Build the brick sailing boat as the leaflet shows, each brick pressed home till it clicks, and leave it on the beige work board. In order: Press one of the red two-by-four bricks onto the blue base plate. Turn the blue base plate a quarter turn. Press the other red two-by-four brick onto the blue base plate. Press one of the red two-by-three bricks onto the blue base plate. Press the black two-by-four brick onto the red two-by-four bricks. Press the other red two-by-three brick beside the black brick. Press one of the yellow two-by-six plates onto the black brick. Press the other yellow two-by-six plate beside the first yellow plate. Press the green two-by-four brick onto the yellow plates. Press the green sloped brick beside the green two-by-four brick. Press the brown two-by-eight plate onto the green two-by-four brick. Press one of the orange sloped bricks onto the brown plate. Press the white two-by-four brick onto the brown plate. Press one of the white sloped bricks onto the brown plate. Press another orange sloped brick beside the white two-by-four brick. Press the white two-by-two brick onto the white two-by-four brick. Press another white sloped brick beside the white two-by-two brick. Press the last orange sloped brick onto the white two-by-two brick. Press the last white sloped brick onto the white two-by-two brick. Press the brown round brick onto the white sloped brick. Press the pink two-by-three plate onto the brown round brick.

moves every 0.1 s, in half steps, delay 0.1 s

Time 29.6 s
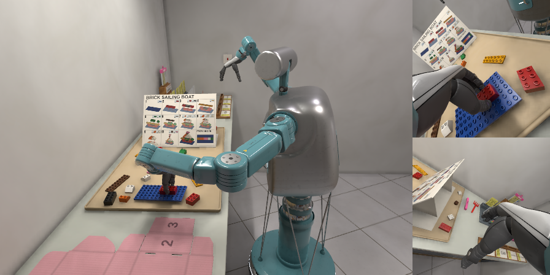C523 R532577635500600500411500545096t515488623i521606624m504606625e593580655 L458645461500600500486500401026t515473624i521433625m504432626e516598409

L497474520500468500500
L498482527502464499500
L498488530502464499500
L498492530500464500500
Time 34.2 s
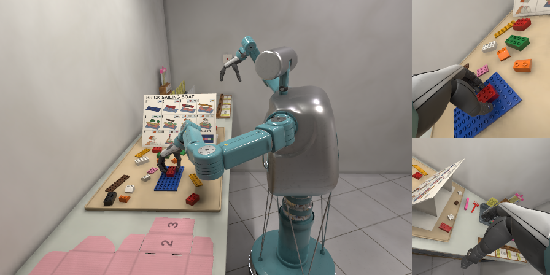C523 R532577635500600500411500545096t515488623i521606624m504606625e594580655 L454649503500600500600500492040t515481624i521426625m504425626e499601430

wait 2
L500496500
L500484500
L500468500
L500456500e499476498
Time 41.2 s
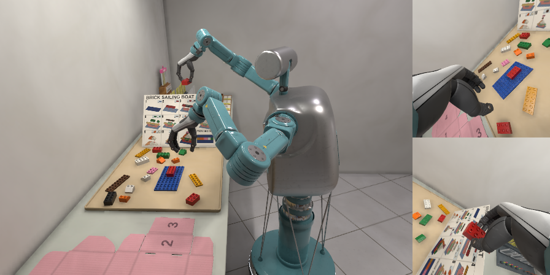C523 R468566577500600500405500533027t515525624i521566625m504568625e543555606 L476607469500600500598500482041t515481624i521426625m504425626e526589402

R465574428
R474586437
R479592440
R482594441
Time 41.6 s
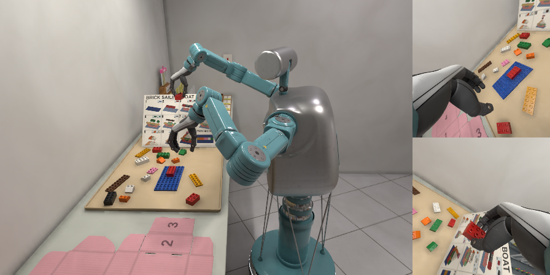C523 R462584563499600500405499532027t515525624i521566625m504568625e536564600 L476607469500600500598500482041t515481624i521426625m504425626e526589403

R482596443e480540480
R483598448e480536477
R485600454e484532479
R486604463e486536485
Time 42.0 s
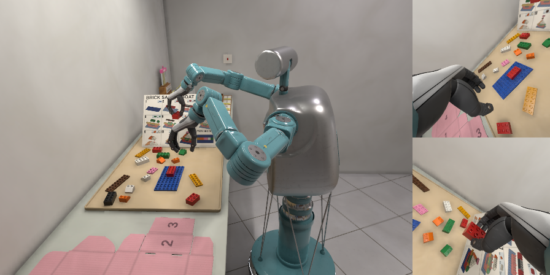C523 R458605552499600500405499533027t515525624i521566625m504568625e532572596 L476607469500600500598500482041t515481624i521426625m504425626e526589402

R491604472
R495594484
R497576492
R500542497
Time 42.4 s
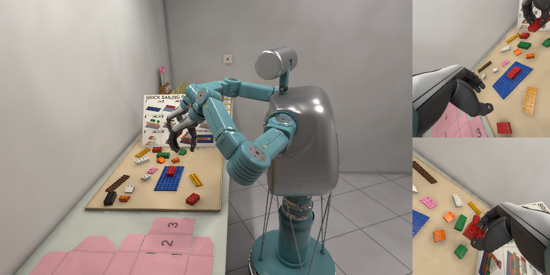C523 R457625547499600500405499532027t515525624i521566625m504568625e529582595 L476607469500600500598500482041t515481624i521426625m504425626e526589402

hold
R501500502
hold
B500500501
B499506511
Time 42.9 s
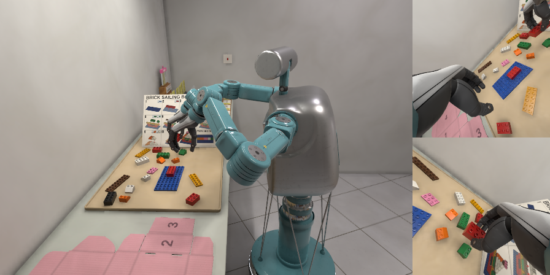C523 R457627547499600500405499532027t515525624i521566625m504568625e529583595 L476607469500600500598500482041t515481624i521426625m504425626e526589402

B497518527
B494529544
B493536555
B492538559
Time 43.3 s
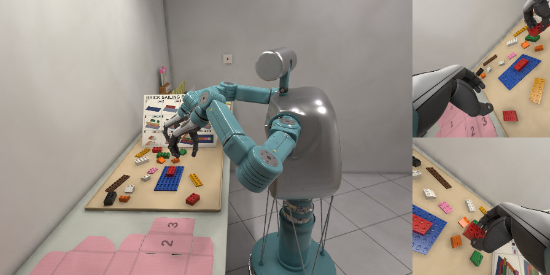C523 R453627523499600500403499523027t515525624i521566625m504568625e519583574 L480607447500600500600500492041t515481624i521426625m504425626e539589382

B493535554
B495528543
Rt501514497m500495498 B497516526
hold
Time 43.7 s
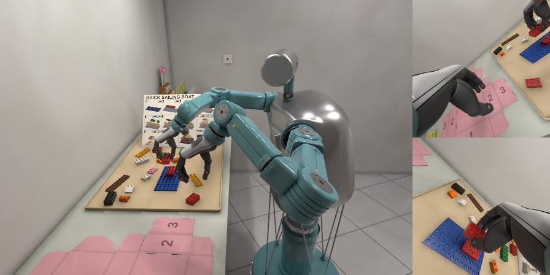C523 R453627485499600500400499508027t515525624i521566625m504568625e511583549 L490607413500600500600500507041t515481624i521426625m504425626e557589362

hold
R498500504
hold
hold
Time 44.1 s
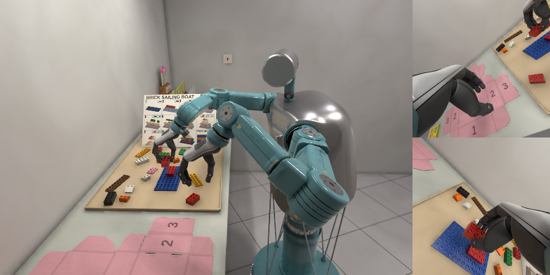C523 R453627485499600500400499508027t514525624i521566625m504567625e511583549 L491607414500600500600500507041t515481624i521426625m504425626e556589362

hold
hold
hold
R500516500
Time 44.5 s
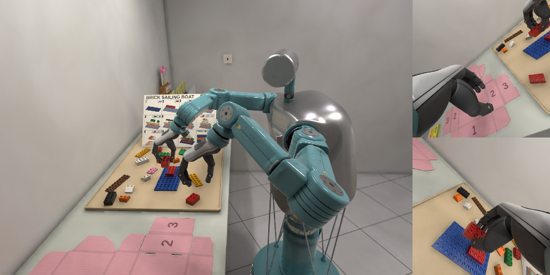C523 R453627485499600500400499507027t514525624i521566625m504567625e511583549 L491607414500600500600500507041t515481624i521426625m504425626e556589362

R500534500
R500546500
R499548498
R500542500
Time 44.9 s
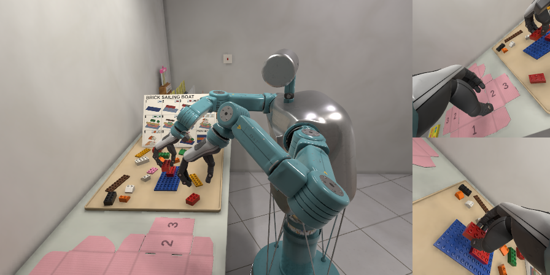C523 R453634485499600500400499507027t514525624i521566625m504567625e510587549 L491607413500600500600500507041t515481624i521426625m504425626e556589362

R500532500
R500516500
hold
hold
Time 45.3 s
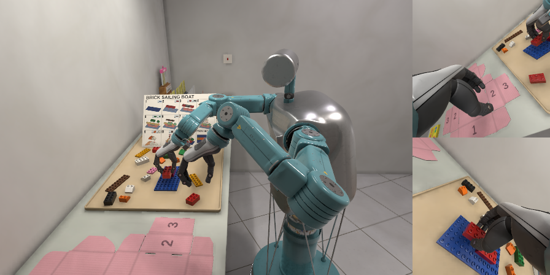C523 R453640485499600500400499507027t514525624i521566625m504567625e510590549 L491607413500600500600500507041t515481624i521426625m504425626e556589362

R500506500499504498500
R498516501496506498500
R498524501
R498526501498502501500t503515497
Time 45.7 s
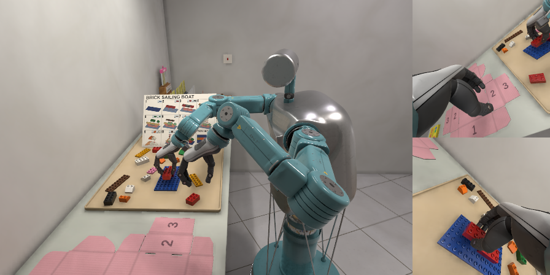C523 R452643485500600498401500510027t514525624i521566625m504567625e510592549 L491607413500600500600500507041t515481624i521426625m504425626e556589362

R500524500e500522503
R500518503e500522503
R500514503e500516503
R501510502
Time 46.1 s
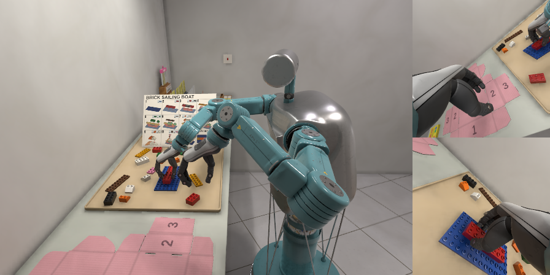C523 R452647485499600498401500511027t515525624i521566625m504567624e510596550 L491607413500600500600500507041t515481624i521426625m504425626e556589362

R501508502
hold
hold
hold
R500500500499496498500t500515496
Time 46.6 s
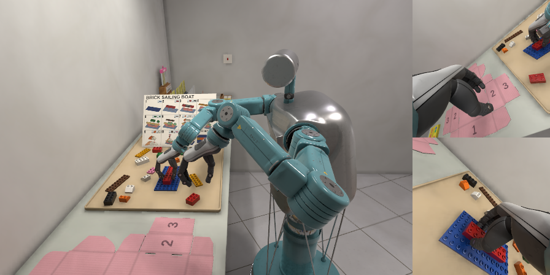C523 R452648485499600498401500511027t516525624i521566625m504567624e510596550 L491607413500600500600500507041t515481624i521426625m504425626e556589362

R498498501499494498500
R498500501499494498500
R500502500
hold
